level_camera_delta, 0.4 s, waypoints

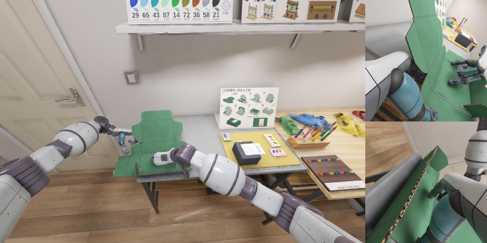R -119 707 448, -9 79 60, -99 -3 -11, 80, tips 19 -12 151, 22 123 154, 9 54 93. L -305 687 508, 47 59 -66, -74 -14 -66, 49, tips 22 -11 153, 22 -105 154, 9 -55 93. Base. Camera 1524, 0 67 74, 100 0 0

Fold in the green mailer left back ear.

R502515502499501496485t506503501i506490503m500500500 L485505495497490505499t500500500i500500500m500500500
